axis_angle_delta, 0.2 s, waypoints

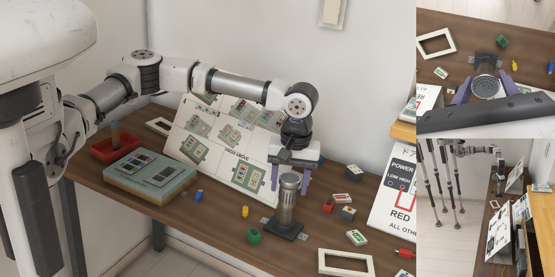R 692 -302 827, 0 1 -100, -36 93 1, 58. Base. Camera -171 -617 1459, 74 46 -49, 54 -84 2

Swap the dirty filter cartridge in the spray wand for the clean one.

position: -0.1 0.0 0.0; rotation: -0.04 0.02 1.00 1.0; gripper: 3.9
